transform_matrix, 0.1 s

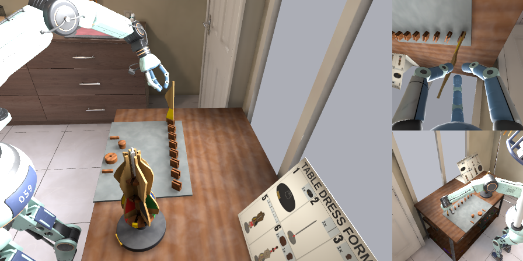R 473 489 196, 46 -26 -85, 50 87 0, 20, tips 0 -18 146, 16 9 146, -16 9 147. Base. Camera 554 -508 717, 8 79 -61, 100 -4 7
matrix: -0.735 0.498 0.460 0.473 0.425 0.867 -0.261 0.489 -0.529 0.004 -0.849 0.196; gripper: 0.020; thumb: 0.000 -0.018 0.146; index: 0.016 0.009 0.146; middle: -0.016 0.009 0.147
base: 0.000 0.000 0.000

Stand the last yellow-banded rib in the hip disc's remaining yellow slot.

matrix: -0.742 0.486 0.463 0.491 0.418 0.874 -0.248 0.476 -0.525 0.009 -0.851 0.186; index: 0.015 0.009 0.146
